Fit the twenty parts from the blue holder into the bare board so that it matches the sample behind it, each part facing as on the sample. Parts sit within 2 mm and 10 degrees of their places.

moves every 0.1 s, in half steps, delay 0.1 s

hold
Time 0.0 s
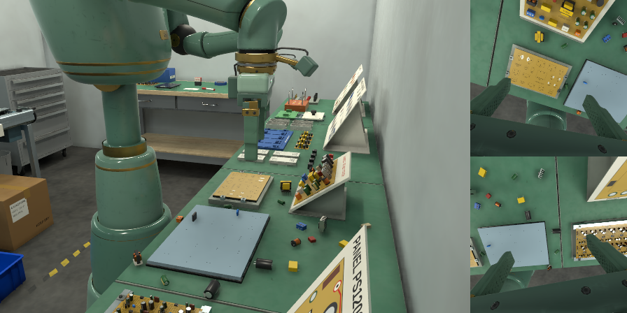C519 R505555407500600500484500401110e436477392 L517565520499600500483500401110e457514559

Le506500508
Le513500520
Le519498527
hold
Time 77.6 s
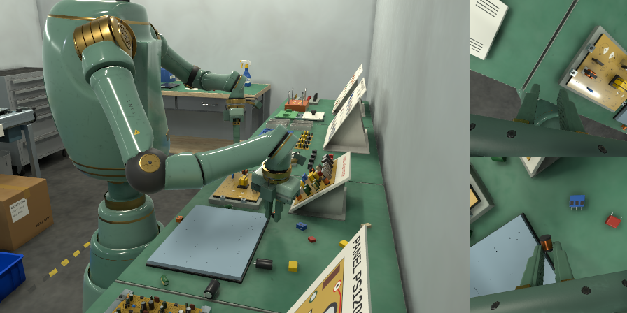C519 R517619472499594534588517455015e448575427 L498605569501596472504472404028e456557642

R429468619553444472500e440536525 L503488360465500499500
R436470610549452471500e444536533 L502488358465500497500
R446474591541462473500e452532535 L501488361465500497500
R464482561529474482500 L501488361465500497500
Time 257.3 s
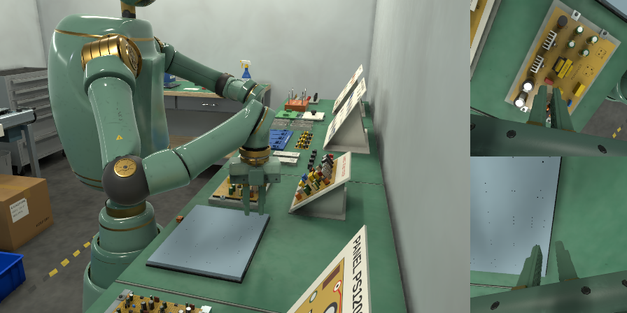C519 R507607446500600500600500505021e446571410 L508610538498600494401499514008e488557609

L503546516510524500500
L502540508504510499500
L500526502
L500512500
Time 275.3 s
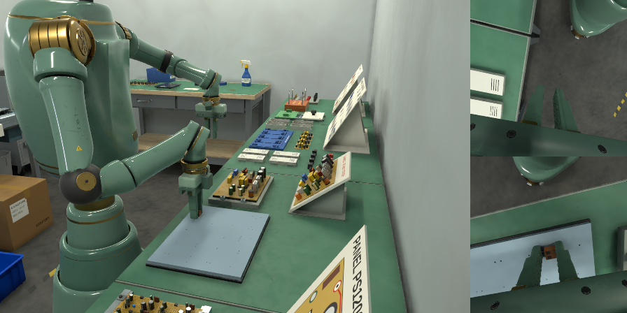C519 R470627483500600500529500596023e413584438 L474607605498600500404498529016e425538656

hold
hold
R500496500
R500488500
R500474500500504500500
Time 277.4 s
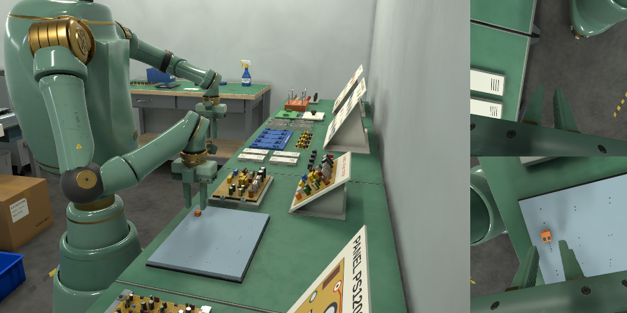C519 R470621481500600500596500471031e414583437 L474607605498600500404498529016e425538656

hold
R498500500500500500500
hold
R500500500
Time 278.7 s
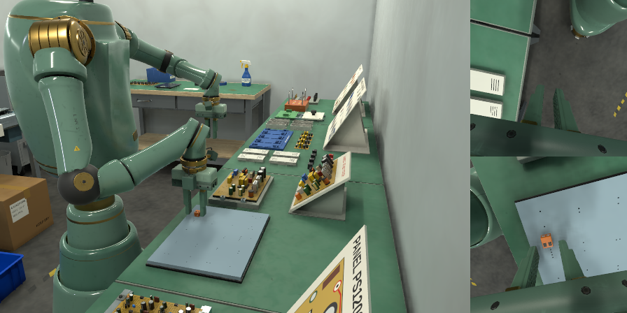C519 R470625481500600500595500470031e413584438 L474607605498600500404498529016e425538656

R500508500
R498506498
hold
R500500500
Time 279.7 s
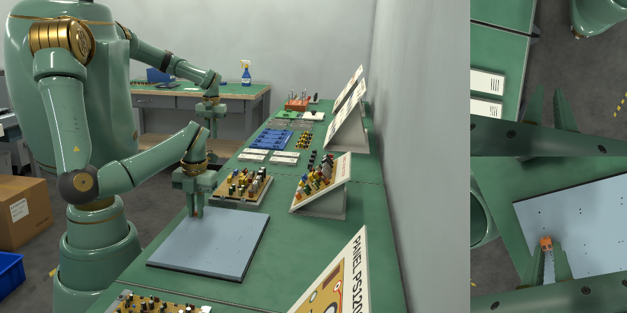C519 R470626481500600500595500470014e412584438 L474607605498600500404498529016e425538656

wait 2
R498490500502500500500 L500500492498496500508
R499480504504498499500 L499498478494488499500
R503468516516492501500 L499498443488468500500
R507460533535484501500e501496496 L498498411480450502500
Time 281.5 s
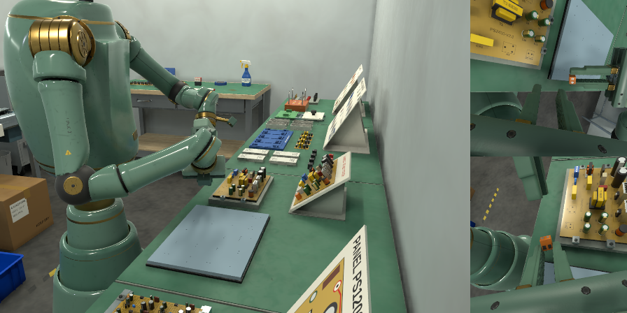C519 R475610502497571571600500505014e408587444 L474604514501575434490435425024e443567616

L500500441486476519500
L500504469493488507500
L500506488
L499504494
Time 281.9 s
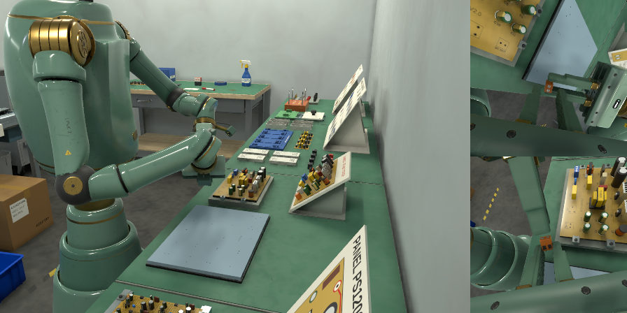C519 R475610502497571571600500505014e408587444 L474605506503571430505430429024e442570610

hold
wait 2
L500502500
L500504498500500502500
L499506494
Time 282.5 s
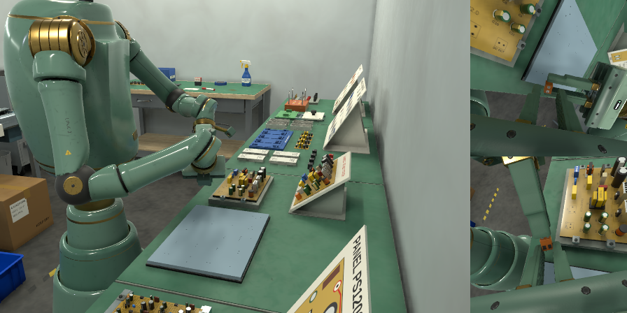C519 R475610502497571571600500505014e408587444 L474605506503571430504430429024e442571609

L501508494
L501508494
L501508494
L498506492
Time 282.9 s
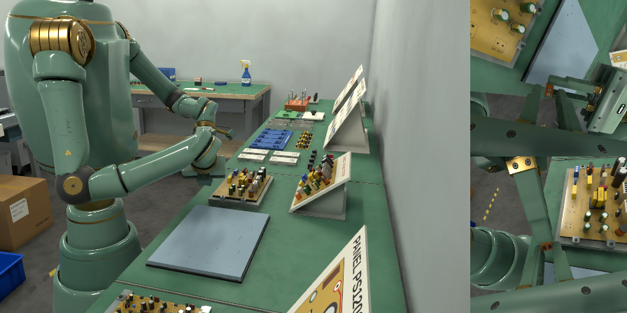C519 R475610502497571571600500505014e408587444 L474607504502571430505430429024e442571607

L498506492
L498506492498500500500
hold
hold
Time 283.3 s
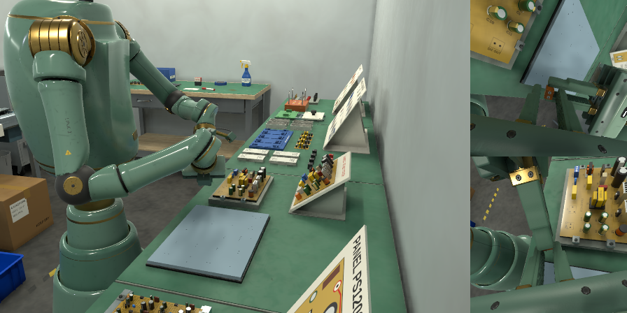C519 R475610502497571571600500505014e408587444 L474608503502571430505430429024e441572606

hold
L500498502500500500483
hold
L500500500
hold
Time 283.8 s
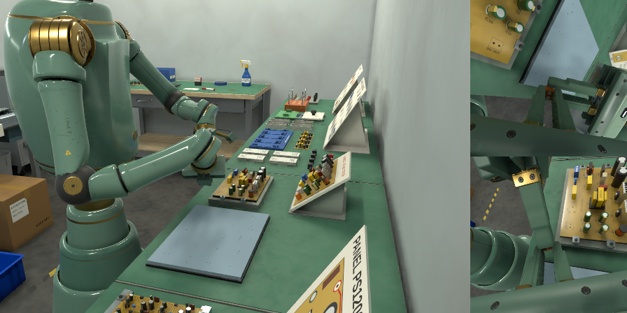C519 R475610502497571571600500505014e408587444 L474608503502571429505429429011e441572606

hold
hold
R498498500500500500514 L500500500502500500504
R498498500500500500509
hold
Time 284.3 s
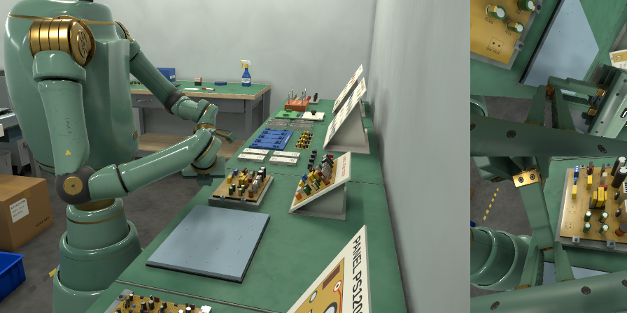C519 R475610502497571571600500505023e408587444 L474608503502571430505430429011e441572606

R500500500
R500498498 L498498500
R501496496 L498496502
R500492482496500499500 L501496506503506495500
R503490454485500499500 L504496511507516486500
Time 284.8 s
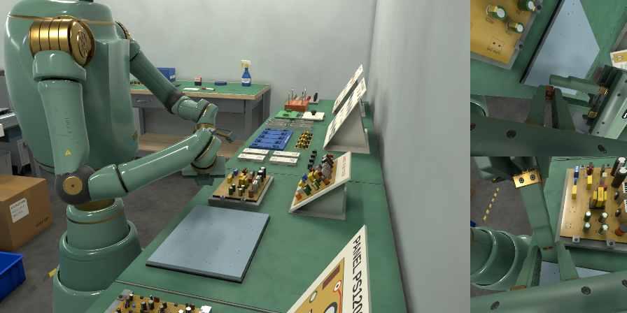C519 R475610501497571570600500505023e408586442 L474608503502571430504430429011e442571607

R507490423471500498500e517474441 L507500515515530474500
R510494390454500497500e526460425 L511506516525546462500
R513496365442500498500e528448417 L515512515534560456500
R514496348436500497500e527438415 L518514517537570454500
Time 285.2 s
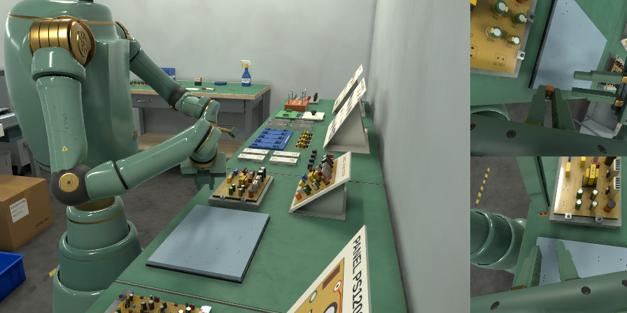C519 R477608483498586551600500504023e412579428 L476609506501580440471442424011e448566605

R514492350436498497500e524440426 L518514519538574455500
R513492363440500498500e519446441 L517514521537578462500
R510492392453500499500e514458458 L519512521538580466500
R506494431471500500500e507476476 L519512521537582472500
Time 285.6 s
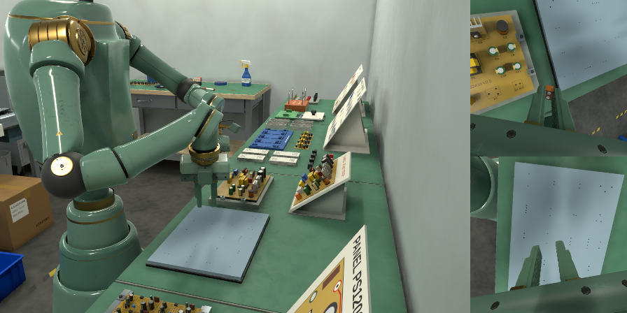C519 R479607453500599510600500504023e416568415 L480612510500593462420477444011e457557598

R501498467485500499500 L518512519536584476500
R500498488494500499500 L516512519537584482500
L516510519534580487500
L513508516529568492500
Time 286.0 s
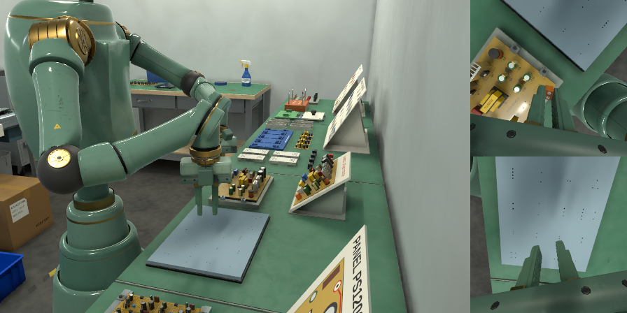C519 R480607447500600501600500505023e416566414 L483615514499599487400499499011e461551588

L511510512520548498500
L506518507512526500500
L501526504506512499500
L498522500
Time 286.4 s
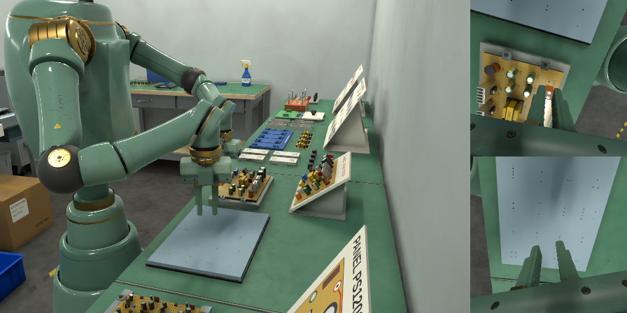C519 R480607447500600501600500505023e416566414 L485618516499600500404499529011e461550583

R500500500 L500514498
hold
hold
hold
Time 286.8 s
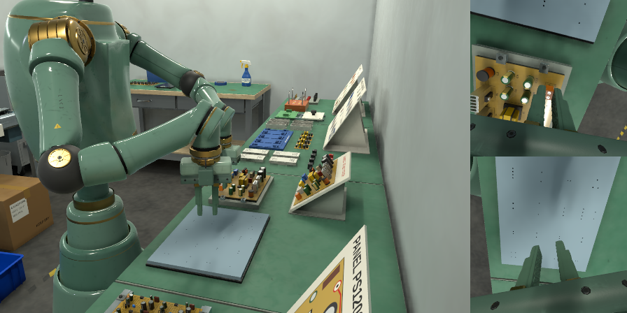C519 R480607447500600501600500505023e416566414 L485621516500600500404499530011e461551582

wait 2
L500500502
L500502502
hold
L498502500
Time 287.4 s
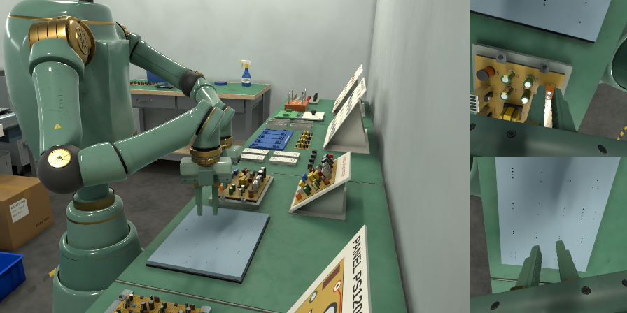C519 R480607447500600501600500505023e416566414 L485621516500600500404499529011e461551582

L498504500
L500506500
L500506500
L500508500
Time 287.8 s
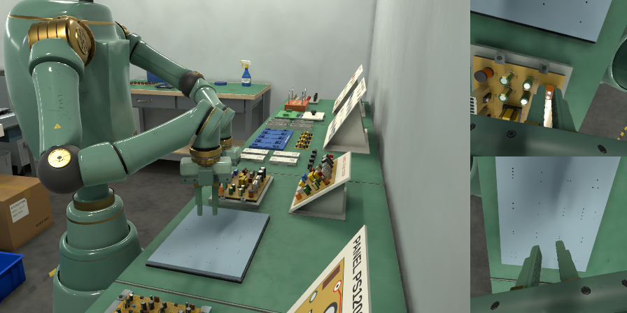C519 R480607447500600501600500505023e416566414 L485622516499600500404499530011e460552582

hold
hold
L500500500
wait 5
L498500500500500500514
L498500500500498500507
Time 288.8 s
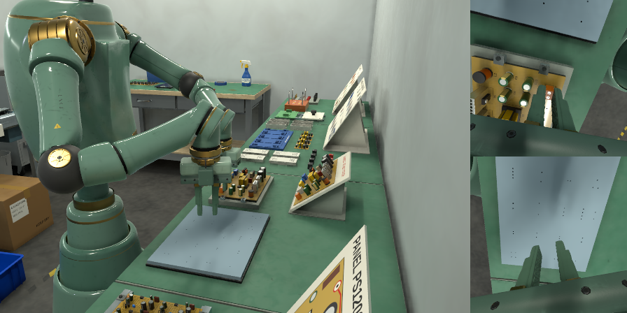C519 R480607447500600501600500505023e416566414 L485623516499600501404499529011e460552582

hold
L500498500
L500494500
L500486500
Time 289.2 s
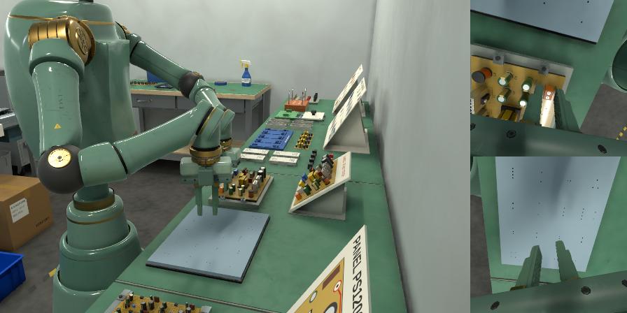C519 R480607447500600501600500505023e416566414 L485623516499600501404499529018e460552582

L500474502
L498460502
L497458513
L494470532
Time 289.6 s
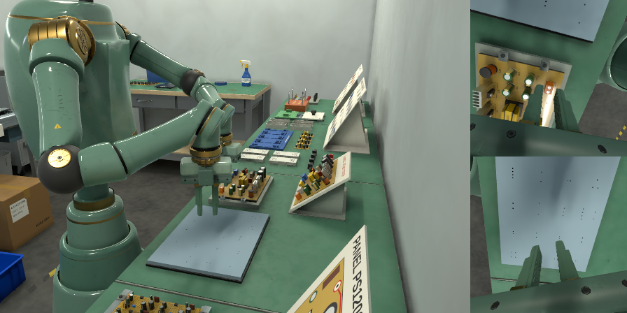C519 R480607447500600501600500505023e416566414 L485616516500600500404500529018e462549584

L489484564
L484490599
L480490622
L478490633500500502500
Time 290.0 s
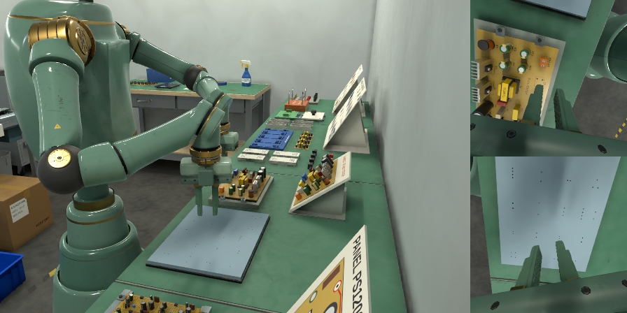C519 R480607447500600501600500505023e416566414 L483613532500600500404500529018e462547604

L478490639
L478490639
L476490640
L476490640
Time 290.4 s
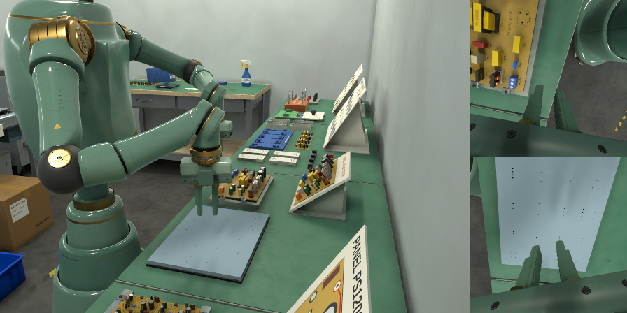C519 R480607447500600501600500505023e416566414 L478610560500600500404500529018e452543631

L475490638
L477490637500500502500
L478490631
L479492617
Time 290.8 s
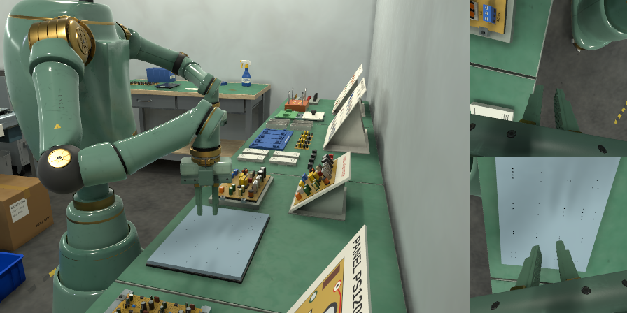C519 R480607447500600501600500505023e416566414 L474608589499600500404500529018e434537651

L486494589
L492496553
L497498525
hold
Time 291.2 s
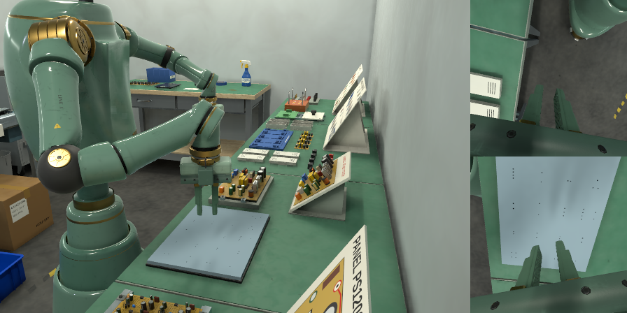C519 R480607447500600501600500505023e416566414 L471607605499600500404499529018e425533657

hold
hold
B502499503
B506497511
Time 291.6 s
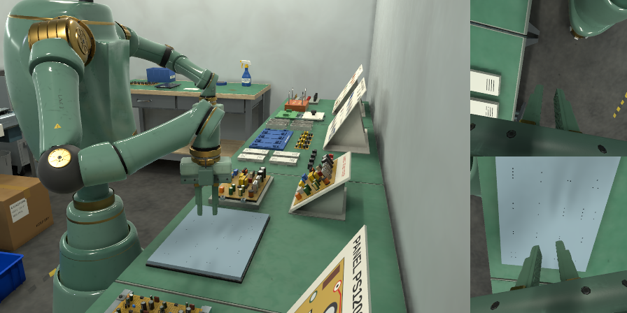C519 R480607447500600501600500505023e417566414 L471607605499600500404499528018e425533657

B513494522
B519491533
B524489542
B526488547
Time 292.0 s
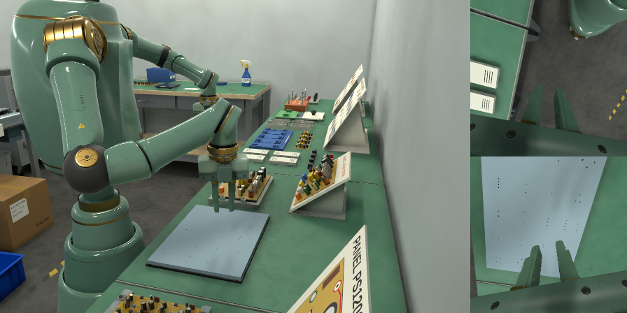C519 R495607453500600501599500514023e434566414 L471607610499600500402499520018e421533658

B527488548
B526488546
B523489540
B518492531
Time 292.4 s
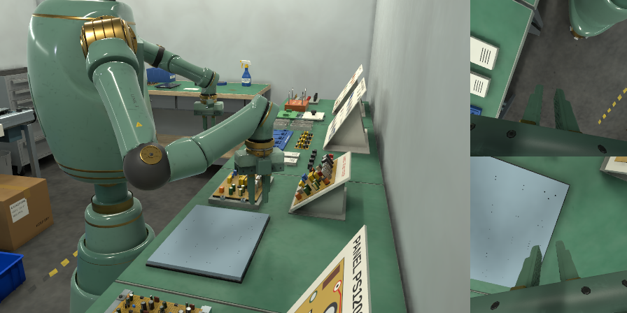C519 R515607464500600501596500527023e460566418 L471607616499600500400499507018e415533658

B511495519
hold
hold
hold
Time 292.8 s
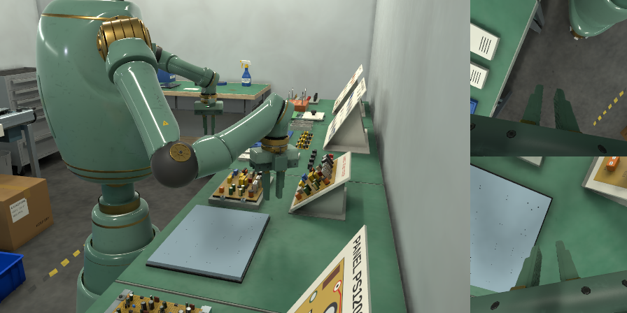C519 R519607467500600501595500530023e466566419 L471607618499600500400499503018e413533657

hold
hold
hold
hold
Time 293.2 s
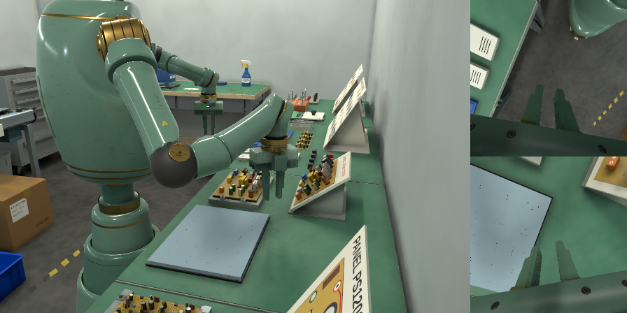C519 R519607467500600501595500530023e466566419 L471607618499600500400499504018e413533657

hold
R500498500 L500498500
Re504502496 Le500504502
hold
Re511504491 Le500510504
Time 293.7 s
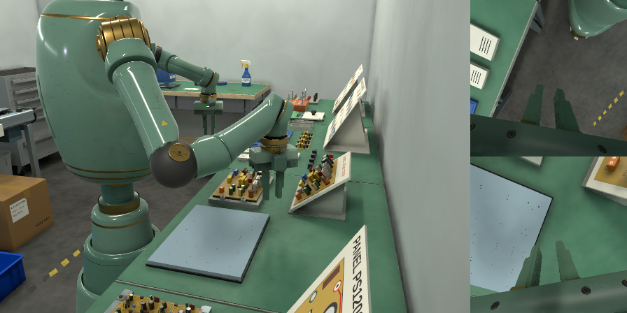C519 R519607467500600501595500530023e467567419 L471607618499600500400499503018e413534658

Re513504489 Le500512506
Re515506487 Le500516506
Re517504485 Le500514506
R498498500e519506485 L498498500e500518508
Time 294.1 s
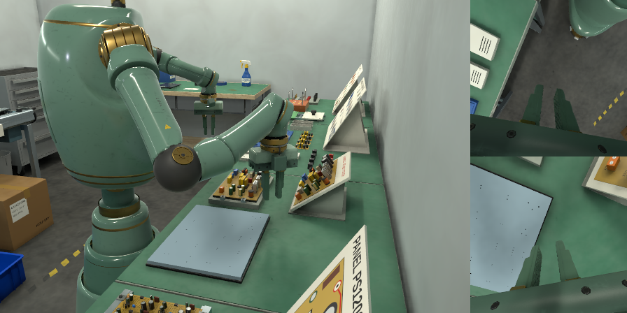C519 R519607467500600501595500530023e469568416 L471607618499600499400499503018e413536659

Re519506485 Le500520508
Re521506483 Le502522508
Re523504483 Le502522508
Re523504483 Le502524508
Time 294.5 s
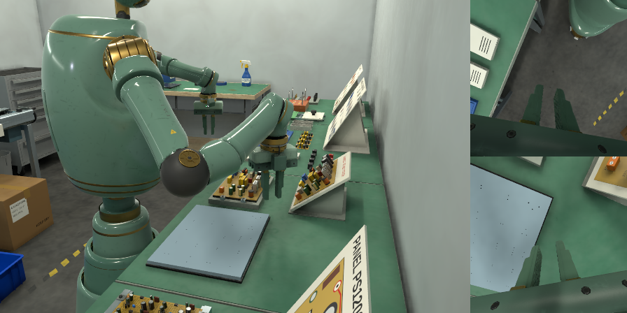C519 R519607467500600501595500530023e474569413 L471607618499600500400499504018e413541661

Re523504485 Le502524508
Re523504485 Le504526508
Re523504485 Le504526508
Re523504487 Le504528508
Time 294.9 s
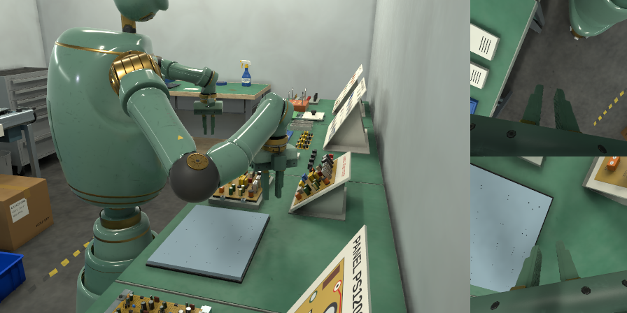C519 R519607467500600501595499530023e478570410 L471607618499600500400499504018e414546662

Re521504487 Le506528508
Re521504489 Le506528506
R498500500e518504491 Le506528506
Re517504491 Le506528506
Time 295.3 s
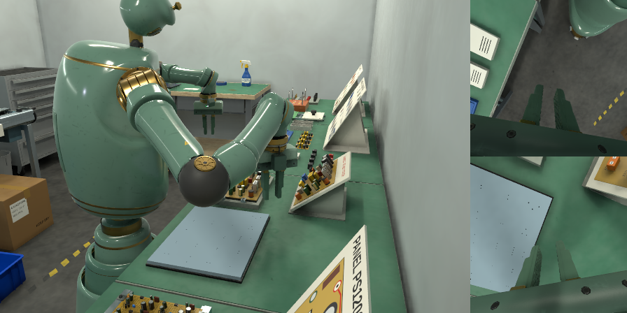C519 R519606467500600501595499530023e482571407 L471607618499600500400499504018e415552664

Re516506493 L498500500e508526506
Re516508493 Le508528506
Re516508495 Le510530507
R500500500e516508495 Le510528507
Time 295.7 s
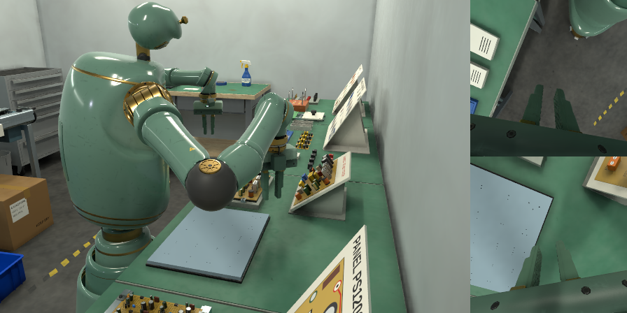C519 R519607467500600501595499530023e486572406 L471607618499600500400499504018e416558665

Re514510497 Le512528507
R498502500e512510499 Le510524505
Re510508499 L498502500e508520502
Re508508500 Le508516502
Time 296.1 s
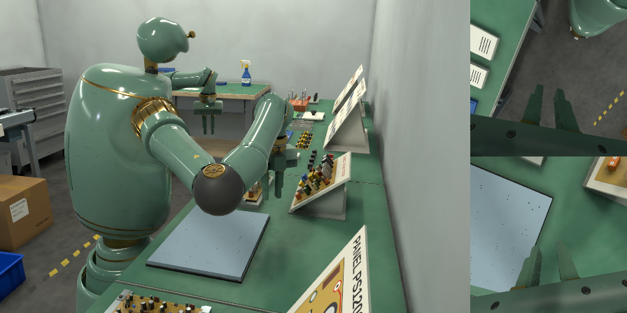C519 R519607467501600501595499530023e488574405 L471607618499600500400499504018e418563666

L500502500
R500502500e506506500 Le506510502
hold
hold
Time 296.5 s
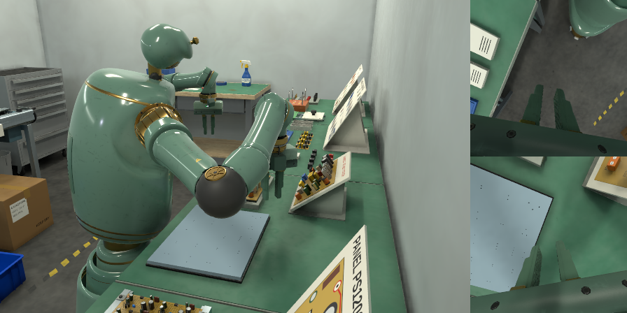C519 R519607467500600501595499530023e489575405 L470607618499600500400499504018e419565667

hold
hold
hold
hold
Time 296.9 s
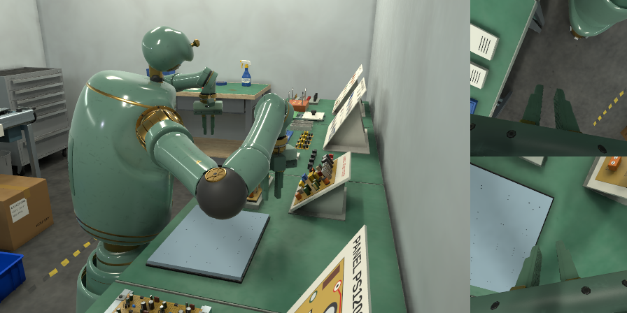C519 R519607467500600501595499530023e489575405 L471607618499600500400499504018e419565667

hold
R500500500500502500500
R500500502502508504500
R502502506505524510500
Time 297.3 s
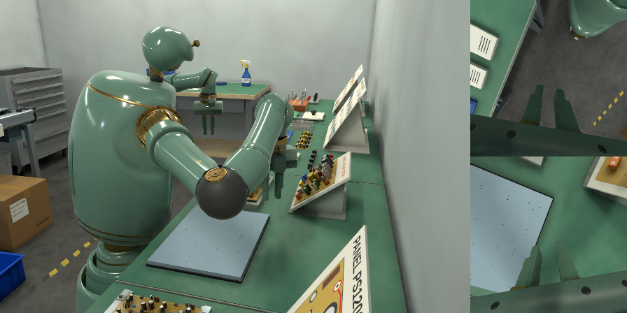C519 R519607467500600501596500529023e489575405 L471607618499600500400499504018e419565667

R503506512511548517500
R507508520515570525500
R515506527516590535500
R524504531516608543500e506494502
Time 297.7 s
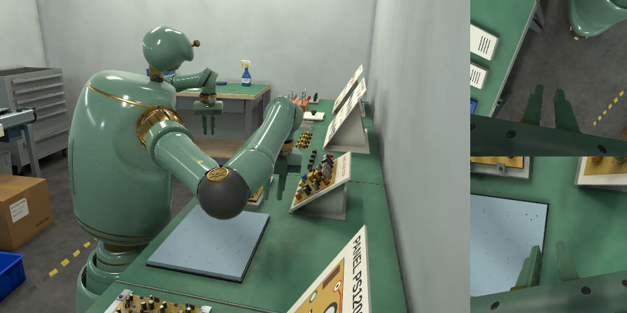C519 R520608471487598512599514491023e491576406 L471607618499600500400499504018e419565667

R538504532513624551500e506490502
R554502531513636559500e502492500
R573502526511644567500e506492502
R591504515508648571500e502494500
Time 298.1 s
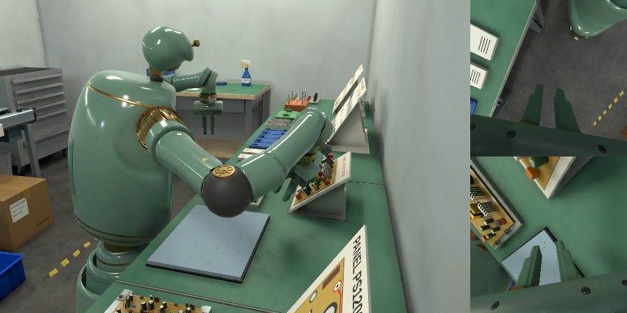C519 R530609477473587540542548424023e492574406 L471607618499600500400499504018e419565667

R604506501508646573500e502494500
R611510486508640573500e500496500
R614512470511628567500e502492500
R606514458511614559500e502492500
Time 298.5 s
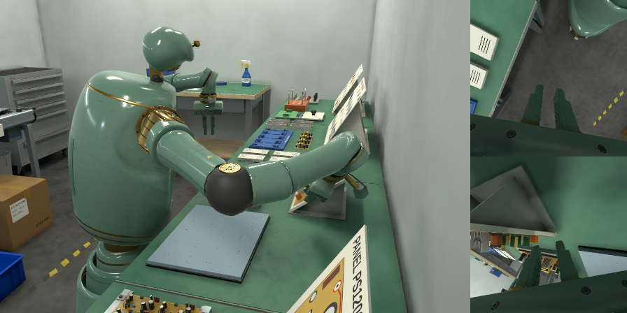C519 R551611477486573567435545439023e493574407 L471607618499600500400499504018e419565667

R597512451511602551500e498494498
R577512452512582541500e496496498
R556508459511562529500e498496498
R536506472507540518500e498496498
